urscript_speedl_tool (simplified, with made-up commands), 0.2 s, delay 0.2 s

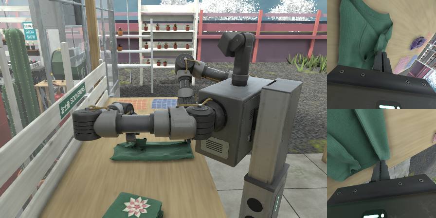R 146 644 1180, 15 90 41, -4 -41 91, 2. L -170 600 1115, -7 79 61, -14 -62 78, 2. Base. Camera 1486, 0 36 93, 100 0 0

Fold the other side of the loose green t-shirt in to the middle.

right: speedl(in_tool([0.004, -0.028, 0.016, -0.09, 0.00, 0.02]), a=5)
right: rq_move(255)
left: speedl(in_tool([0.019, -0.087, 0.027, -0.18, -0.11, -0.28]), a=5)
left: rq_move(255)
set_base([0.000, 0.000, 0.00])
